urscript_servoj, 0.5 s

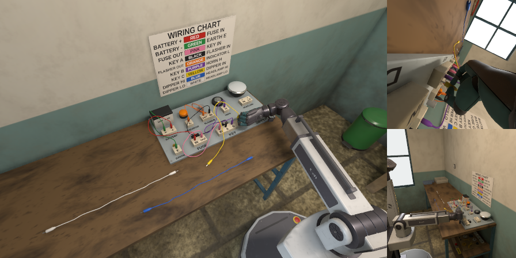R joints 11 93 86 74 -85 -166, 694 89 67, 79 54 -31, -57 82 -3, 0, tips 18 37 104, 20 56 103, 7 32 70, -8 29 65, -17 31 57. Torso joints 415. Base. Camera 97 568 841, 61 -23 -76, -38 -92 -3
servoj([0.1912, 1.6266, 0.086, 1.2964, -1.4814, -2.8917])
rq_move(255)
set_thumb([0.018, 0.037, 0.104])
set_index([0.020, 0.056, 0.103])
set_middle([0.007, 0.032, 0.070])
set_ring([-0.008, 0.029, 0.065])
set_little([-0.017, 0.031, 0.057])
set_torso([0.415])
set_base([0.000, 0.000, 0.0000])

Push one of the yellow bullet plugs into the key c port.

servoj([0.1919, 1.6226, 0.085, 1.2969, -1.4807, -2.8957])
set_thumb([0.020, 0.048, 0.096])
set_index([0.021, 0.047, 0.097])
set_ring([-0.008, 0.029, 0.063])
